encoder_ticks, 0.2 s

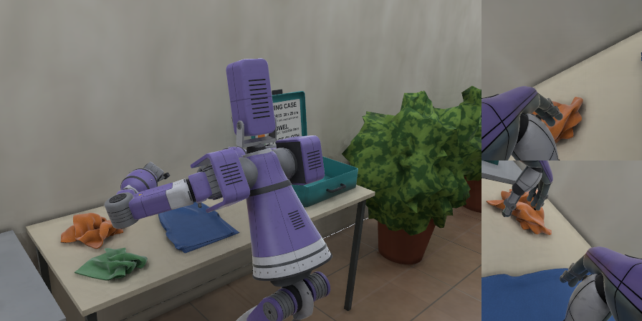R joints 100 25 -86 119 41 -78 67, 452 51 129, 1 1 -100, 89 46 1, 84, tips 15 -3 125, 21 96 127, 4 97 125, -13 98 122. L joints 81 62 -61 119 40 -82 70, 517 262 129, 1 1 -100, -96 -29 -1, 86, tips 15 2 124, 21 -99 126, 4 -98 125, -12 -98 122. Torso joints 427. Base. Camera -972 944 922, 73 -60 -33, -63 -78 3
3182,2337,1070,3400,2516,1155,2814,84,15,-3,125,21,96,127,4,97,125,-13,98,122,2975,2751,1351,3401,2500,1115,2848,86,15,2,124,21,-99,126,4,-98,125,-12,-98,122,427,0,0,2048

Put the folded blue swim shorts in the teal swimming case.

3167,2394,1077,3404,2493,1151,2836,82,15,-2,124,21,100,126,4,95,125,-13,95,122,2975,2698,1339,3400,2478,1105,2838,83,15,1,124,21,-96,125,4,-97,125,-12,-96,122,427,0,0,2048
